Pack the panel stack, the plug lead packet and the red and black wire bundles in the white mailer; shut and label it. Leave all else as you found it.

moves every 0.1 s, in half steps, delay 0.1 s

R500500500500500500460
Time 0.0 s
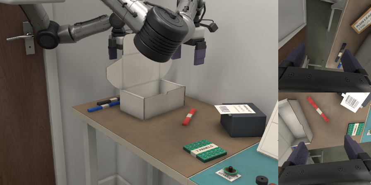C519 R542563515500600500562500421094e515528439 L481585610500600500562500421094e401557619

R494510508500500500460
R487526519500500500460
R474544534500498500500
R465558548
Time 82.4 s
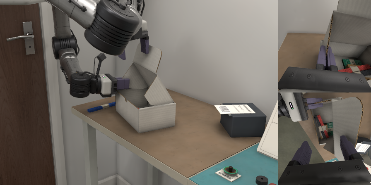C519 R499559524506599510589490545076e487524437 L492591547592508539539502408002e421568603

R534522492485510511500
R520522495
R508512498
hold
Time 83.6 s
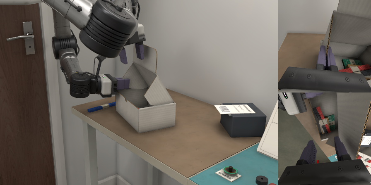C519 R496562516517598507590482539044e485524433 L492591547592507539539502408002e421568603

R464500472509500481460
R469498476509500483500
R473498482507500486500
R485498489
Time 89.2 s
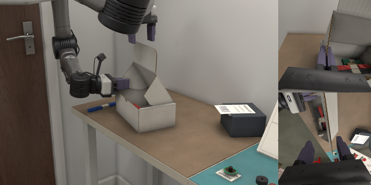C519 R506547522503600501591497541062e494513440 L492591547592507539539501408002e421568603

R510498507
hold
hold
R521502509
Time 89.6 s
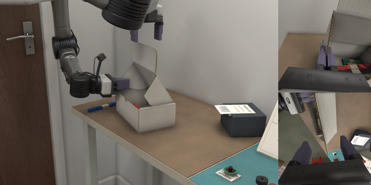C519 R508547524500600500591500542076e496511444 L492591547592507539539501408002e421568603

R543502517500502500500
R558504525
R556510525500502498500
R537528514
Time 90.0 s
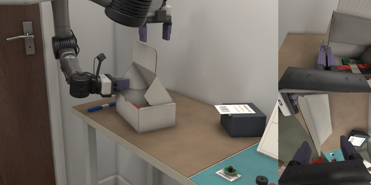C519 R517547528500600500591500541076e497510448 L492591547592507539539501408002e421568603

R510544503
R481540491
R465524484
R457518481
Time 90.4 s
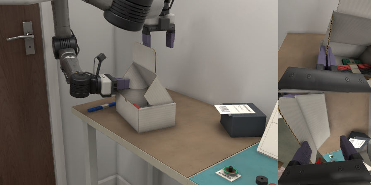C519 R518554528501600500592499540076e496513450 L492591547592507539539501408002e421568603

R455520481
R457526481
R461532482
R465538484
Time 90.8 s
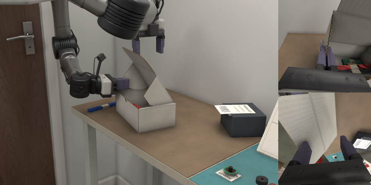C519 R509559524501600500592499540076e493516444 L492591547592507539539501408002e421568603

R469542488
R479544489
R488548493
R496548498
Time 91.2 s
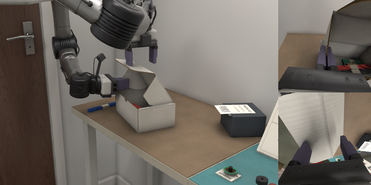C519 R504567522501600500592499540076e490521441 L492591547592507538538501408002e421568603

R500544502
R502528502
hold
hold
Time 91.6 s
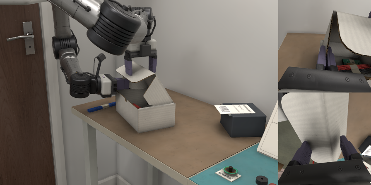C519 R504574522500600500592500540076e488525441 L492591547592507538538501408002e421568603

hold
R502504500500500500495
R504508502
R504512502
R506512502
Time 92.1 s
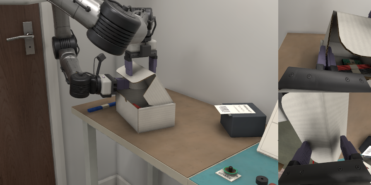C519 R504575522500600500592500540076e488525442 L492591547592507538538501408002e421568603

R506512502
R506512504500500498496
R506512504
R506512504
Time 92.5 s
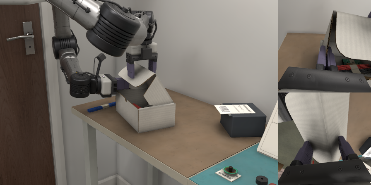C519 R505577522500600500592500540068e488526442 L492591547592507539539501408002e421568603

R506512504
R506512502
R504508502
hold
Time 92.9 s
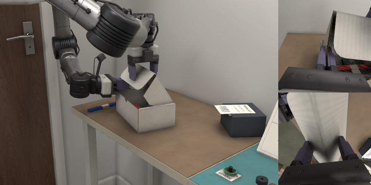C519 R506579523500600500592500540067e487527443 L492591547592507538538501408002e421568603

hold
L500500500498500500511
hold
hold
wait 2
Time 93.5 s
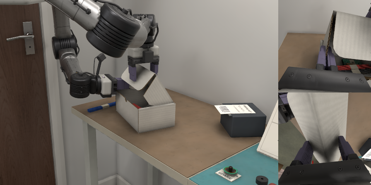C519 R506580523500600500592500540067e487527443 L492591547592507539539501408005e421568603

hold
L494498498
L477498491
L459496482
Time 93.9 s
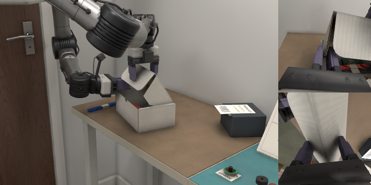C519 R506580523500600500592500540068e487527443 L491591546592507538539501408013e421568603

L449496477
L446490473500496500500
L452480471500486500500
L458474468500478500500e460506436
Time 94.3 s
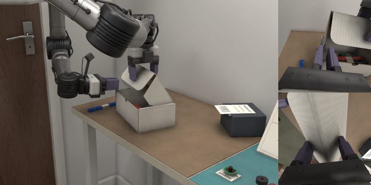C519 R506580523500600500592500540068e487527443 L481590542591508540540501408013e415568600

R502502500 L468474472500476500500e452502431
L479480479502480500500e452498441
L489488491e472496466
hold
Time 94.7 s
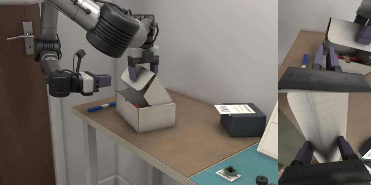C519 R506580523500600500592500540067e487527444 L475585536584508554554501416013e406568587

hold
hold
hold
hold
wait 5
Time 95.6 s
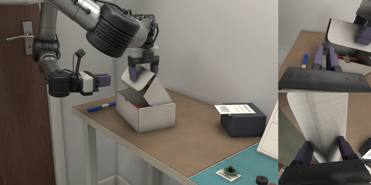C519 R506580523500600500592500540067e487527444 L475585536584507554554501416013e405568586

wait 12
R496512500506500492500
R494526500509500483500
R488534497512500473500
R488532497514500469500
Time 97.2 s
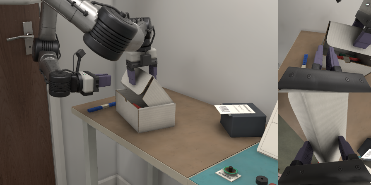C519 R505583522508600503591491540067e486528442 L475585536584507554554501416013e405568586

R490524497514500471500
R494518498511500477500
hold
R500504500502500496500
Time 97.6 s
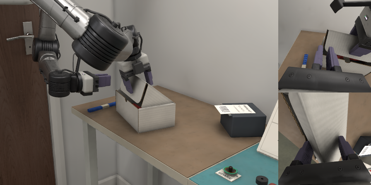C519 R503588522526596512588471539067e480533436 L475585536584507554554501416013e405568586

hold
hold
hold
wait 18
R500508500504500492500
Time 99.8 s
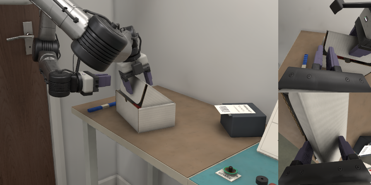C519 R503588522526596512588471539067e480533436 L475585536584507554554501416013e405568586

R498514498507500484500
R496520496509500479500
R494520496509500481508
R494516496504500494500
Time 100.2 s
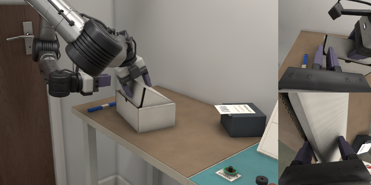C519 R502591521536592516584460537067e477535434 L475585536584507554554501416013e405568586

R492512496496500508513
R490510495491500521500
R486510493488500529500
R484512493484500533500
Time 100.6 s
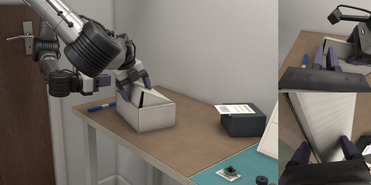C519 R501593520530595513587467538081e476536434 L475585537584507554554501416013e405568586

R484518493484500535500
R484528493486500533500
R484538493488500529500e511500523
R486548493489500523500e505506520
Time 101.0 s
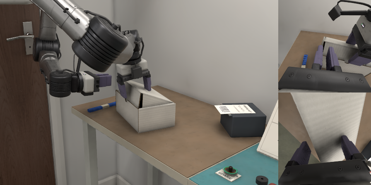C519 R500592520513599506591486540081e480534437 L476585536584507554554501416013e405568586

R486554493491500519500
R484556493
R496502502500500500500 L496500502
L496500502
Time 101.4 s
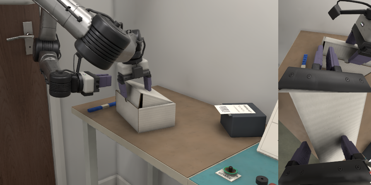C519 R500592520512599506591487540081e481533438 L475585536584507554554501416013e405568586

R496502502
hold
hold
hold
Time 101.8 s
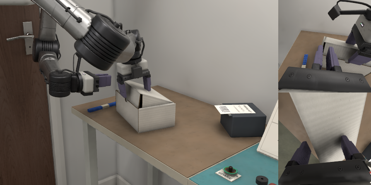C519 R500592520512599505591487540080e481533438 L475585536584507554554501416013e405568586

hold
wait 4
R502502500
R508502502504500494500
R516502505505500488500
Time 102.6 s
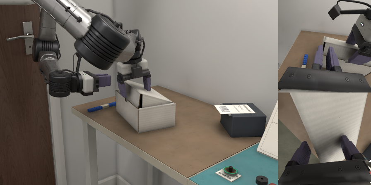C519 R500592520511599505591488540080e481533438 L475585536584507554554501416013e405568586

R516502505505500488500
R514502505504500492500
R514502503
R512502505
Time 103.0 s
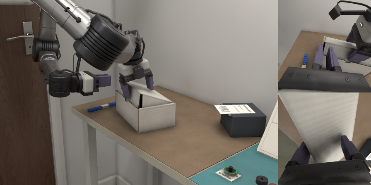C519 R503592521518598508590480539080e481533438 L475585536584507554554501416013e405568586

R510500503
R506498504
R506488504500500502500
R508478504498500504500
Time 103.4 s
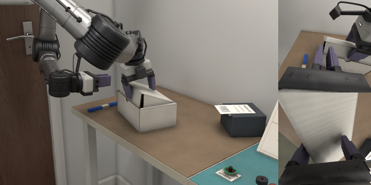C519 R504592522518598508590480539081e481533439 L475585536584507554554501416013e405568586

R510470503498500504500
R510468503498500504500
R510470505498500506500
R512472505496498506500
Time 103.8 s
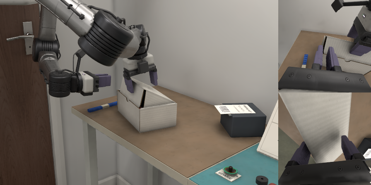C519 R506587522515599507590483539081e484530439 L475585536584507554554501416013e405568586

R514472507496498506500
R516472507496500504500
R516474507498500504500
R516476507498500504500
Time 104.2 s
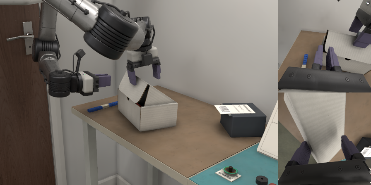C519 R508581524511599505591488540081e487527442 L475585536584507554554501416013e405568586

R516480507498500504500
R512486505
R502488500
R492484496500500500500
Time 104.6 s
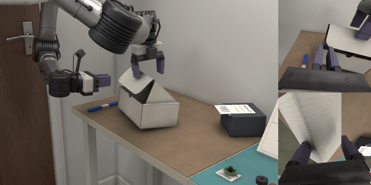C519 R511577525508600504591491540081e489525444 L475585536584507554554501416013e405568586

R486476493
R486468493
R490464495
R496468498
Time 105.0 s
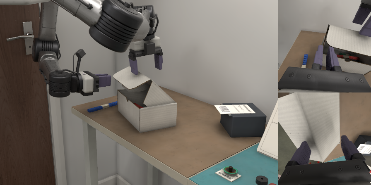C519 R509572524508600504591491540080e489523442 L475585537584507554554501416013e405568586

R498480500
R500492500
hold
hold
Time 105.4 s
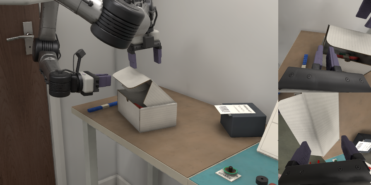C519 R508568523508600504591491540080e490521441 L475585536584507554554501416013e405568586

R491504483504508496460
R482510463505516490460
R473514446509524485460
R472512442513528483500
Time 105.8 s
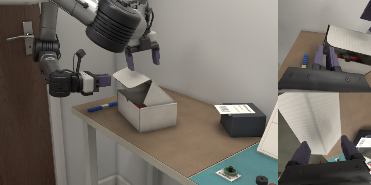C519 R506569519513599506593486533080e488523437 L475585537584507554554501416013e405568586

R472510440515532483460
R472512440515534485460
R473514444517534487460
R473516448517534489460
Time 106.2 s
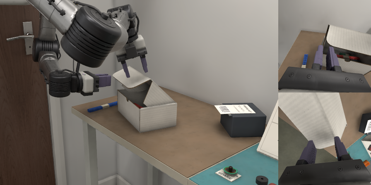C519 R500571506526596512596473508045e477527422 L475585536584507554554501416013e405568586

R471518450517534491460
R471520454518534493500
R474520460520534493500
R476520465520534493500e437512460
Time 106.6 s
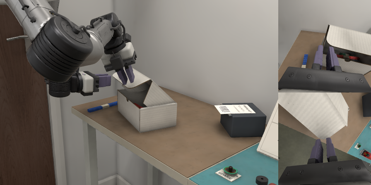C519 R494575496536592516593467481009e464531410 L475585536584507554554501416013e405568586

R478520469521532491500e438510464
R480520475521532491500
R485518481523530491500
R487516489525530488500
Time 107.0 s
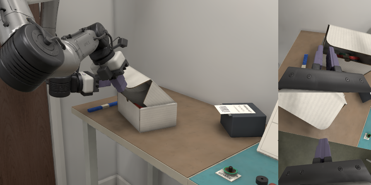C519 R490579490546587520583467455000e450534402 L475585536584507554554501416013e405568586

R490516497525528488500
R492516504525528490500
R497516514527528490500
R497516522530528492500
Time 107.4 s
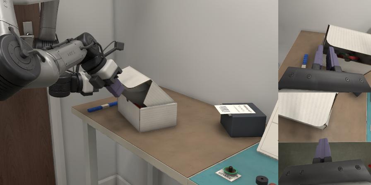C519 R488582490557579525569471434000e439538400 L475585536584507554554501416013e405568586

R500518528530526494500
R500520534530526494500
R502520540530526496500
R501520542530526498500e472540542
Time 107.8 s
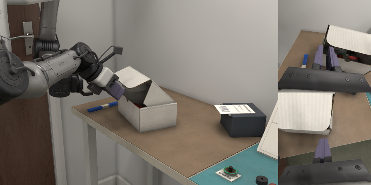C519 R488586496565570529553485417000e431546405 L475585536584507554554501416013e405568586

R498518538526522498500
R498514530520516499500 L500500500500500500517
R509506523512510499500
R521494517
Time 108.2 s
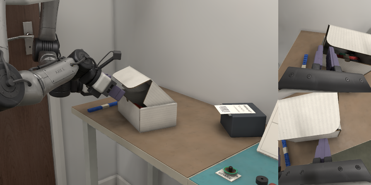C519 R488589504570564531541499409000e425553413 L475585537584507554554501416013e405568586

R525478511
R516464505
R510458505
R512456507 L502502500
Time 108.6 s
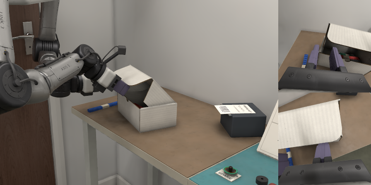C519 R492584506571564530540500408000e428554416 L475585537584507554554501416030e405568586

R519460509 L513508509500506500500
R521464509e532494504 L525516519500514500500
R519468509e530494504 L536520526500520500500
R517474509 L540522528500520500500
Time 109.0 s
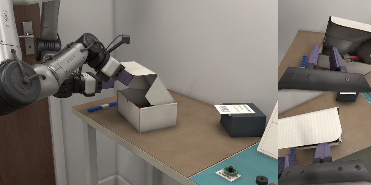C519 R495576507571564531540500408000e433554417 L478587539587507548548501412030e406568589

R510484505 L540518526500516500500
L535514522500510500500
L537508518500506500500
L539504516
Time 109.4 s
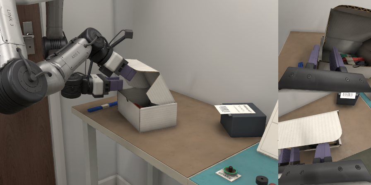C519 R497573508570564531540500408000e436553418 L486590544592507539539501408030e411568598

L537504516
L531504514
L519502509
hold
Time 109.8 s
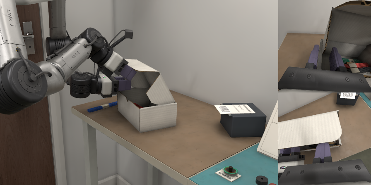C519 R497573508571564531540500408000e436553418 L493591547592507539539501408030e415568600

hold
L498500500500500500470
hold
hold
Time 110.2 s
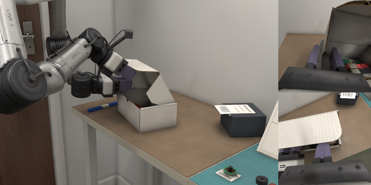C519 R497573508571564531540500408000e436553418 L494591547592507539539501408030e416568600

hold
hold
hold
hold
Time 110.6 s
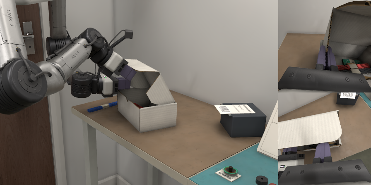C519 R497573508570564531540500408000e436553418 L493591547592507539539501408003e416568600

hold
hold
hold
R500500498
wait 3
R503484510498500506500
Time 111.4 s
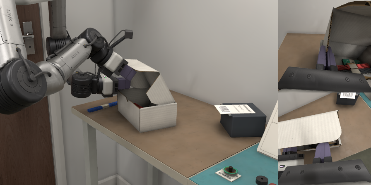C519 R497573508571564531540500408000e436553418 L493591547592507539539501408002e416568600

R505468520495500512500
R510458527495500514500
R512460529493500514500
R516462531493500516500
